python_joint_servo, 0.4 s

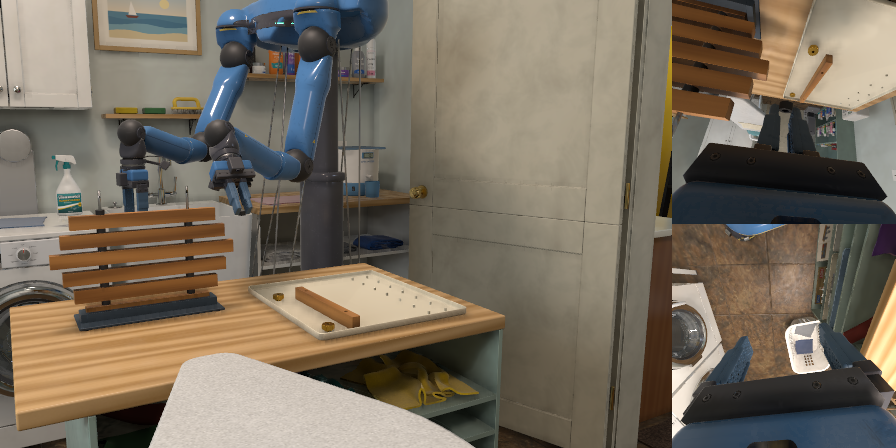R joints -22 28 77 0 -106 26, 561 -19 1002, 0 0 -100, 7 100 0, 94. L joints 13 11 103 -37 -92 55, 513 454 1058, 15 66 -74, -97 23 0, 16. Torso joints 815. Base. Camera 1295 1641 1245, -66 -73 -16, -74 67 0
right.servo_j([-0.388, 0.494, 1.345, 0.001, -1.841, 0.458])
right.gripper.move(0.094)
left.servo_j([0.226, 0.188, 1.798, -0.650, -1.599, 0.965])
left.gripper.move(0.016)
torso.move(0.815)
base.move(0.000, 0.000, 0.000)

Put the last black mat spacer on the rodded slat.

left.servo_j([0.182, 0.445, 1.623, -0.667, -1.684, 0.941])
left.gripper.move(0.000)
